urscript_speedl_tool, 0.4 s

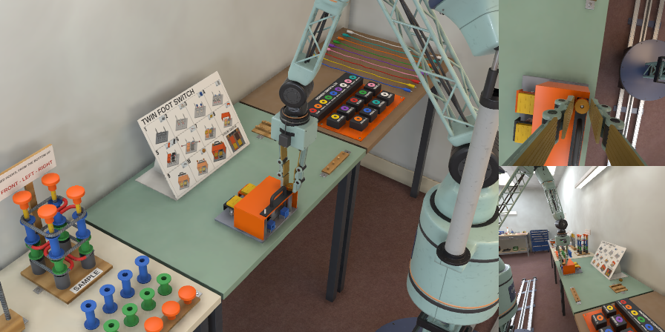R 145 1314 1712, 0 100 0, 81 0 -58, 32. Base. Camera 1443, 1 59 81, 100 -1 0

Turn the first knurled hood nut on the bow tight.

speedl(in_tool([0.000, -0.001, 0.000, 0.01, 0.00, 0.00]), a=5)
rq_move(254)
set_base([0.000, 0.000, 0.000])
